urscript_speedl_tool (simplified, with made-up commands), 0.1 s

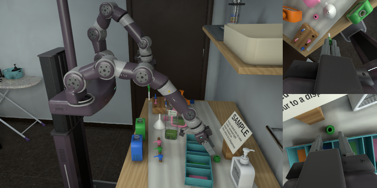R 319 664 849, 53 84 -11, -21 0 -98, 44. L 34 434 1209, 10 100 -2, -86 7 -51, 7. Base. Camera 742, -1 40 92, 100 3 0

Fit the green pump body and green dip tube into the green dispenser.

right: speedl(in_tool([0.000, 0.000, 0.000, 0.00, 0.00, 0.00]), a=5)
right: rq_move(135)
left: speedl(in_tool([0.153, 0.172, -0.022, -0.15, 0.15, 0.64]), a=5)
left: rq_move(255)
set_base([0.000, 0.000, 0.00])
